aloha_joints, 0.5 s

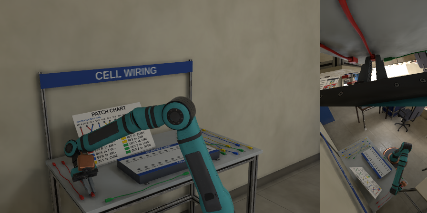R joints -35 16 101 29 104 -146, 477 423 19, -77 3 -64, -4 -100 0, 11. Camera -681 878 694, 79 -57 -24, -59 -81 -2
[-0.617, 0.280, 1.769, 0.505, 1.811, -2.549, 0.10]

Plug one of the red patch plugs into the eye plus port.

[-0.597, 0.158, 1.666, 0.497, 1.809, -2.296, 0.00]
